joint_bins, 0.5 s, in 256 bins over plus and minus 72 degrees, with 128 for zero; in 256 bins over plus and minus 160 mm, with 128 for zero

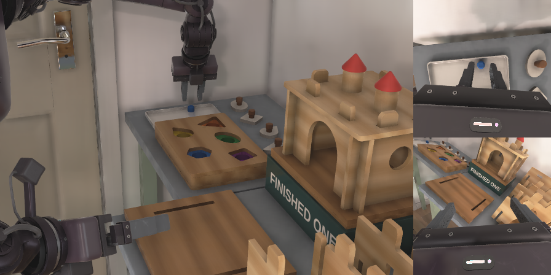R joints 11 86 -47 137 -1 8 -150, 392 -86 188, 44 85 -30, 85 -30 43, 110. L joints -41 79 34 73 -79 -28 -2, 276 720 52, -15 35 -92, 92 39 0, 30. Torso joints 721. Base. Camera 631 -692 629, -20 88 -43, 97 22 1

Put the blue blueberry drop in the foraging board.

128 128 128 128 128 128 128 255 128 129 124 126 132 130 127 69 128 128 128 128
